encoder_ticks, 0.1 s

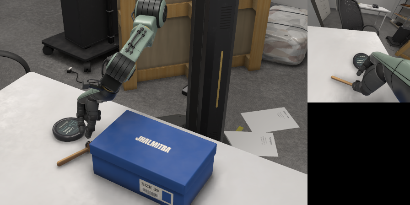R joints -62 30 63 -29 -96 139, 468 482 80, 26 34 -90, 33 -91 -25, 12, tips 19 34 149, 21 78 150, 8 52 89, -13 49 80. Torso joints 689. Camera 523 1630 1000, -19 -79 -58, -97 23 0
1342,2388,2768,1715,958,3632,12,19,34,149,21,78,150,8,52,89,-13,49,80,689

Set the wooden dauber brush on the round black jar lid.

1342,2391,2759,1715,964,3635,12,20,35,148,21,78,150,8,52,89,-13,49,80,689
